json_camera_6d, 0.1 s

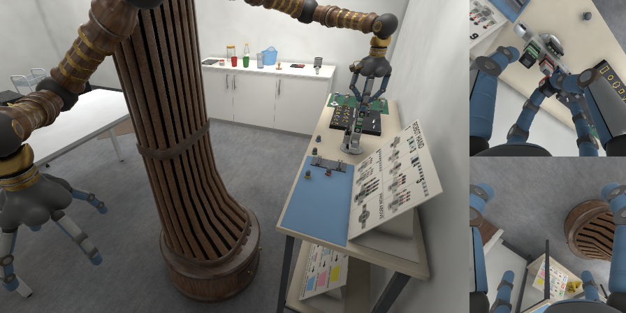R -401 196 568, 3 83 56, 43 -52 74, 195, tips 0 -110 179, 109 0 179, 0 109 179, -109 0 179. L 566 -251 1060, 4 82 57, -91 -21 37, 15, tips 0 18 177, 72 0 188, 0 -17 178, -74 0 188. Base. Camera 1448, -3 -83 -56
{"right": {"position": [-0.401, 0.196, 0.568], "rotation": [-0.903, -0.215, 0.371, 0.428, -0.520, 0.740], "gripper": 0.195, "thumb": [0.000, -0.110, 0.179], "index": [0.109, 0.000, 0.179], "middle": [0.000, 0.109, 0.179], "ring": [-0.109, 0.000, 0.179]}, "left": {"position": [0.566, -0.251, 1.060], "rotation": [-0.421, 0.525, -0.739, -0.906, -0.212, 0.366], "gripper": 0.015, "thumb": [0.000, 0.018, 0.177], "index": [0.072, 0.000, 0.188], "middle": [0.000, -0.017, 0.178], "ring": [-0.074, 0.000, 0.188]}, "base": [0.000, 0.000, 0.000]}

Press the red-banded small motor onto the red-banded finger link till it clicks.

{"right": {"position": [-0.401, 0.196, 0.568], "rotation": [-0.903, -0.215, 0.371, 0.428, -0.519, 0.740], "gripper": 0.195, "thumb": [0.000, -0.110, 0.179], "index": [0.109, 0.000, 0.179], "middle": [0.000, 0.109, 0.179], "ring": [-0.109, 0.000, 0.179]}, "left": {"position": [0.567, -0.247, 1.062], "rotation": [-0.421, 0.525, -0.740, -0.906, -0.209, 0.368], "gripper": 0.000, "thumb": [0.000, -0.008, 0.159], "index": [0.077, 0.000, 0.188], "middle": [0.001, 0.020, 0.150], "ring": [-0.079, 0.000, 0.188]}, "base": [0.000, 0.000, 0.000]}
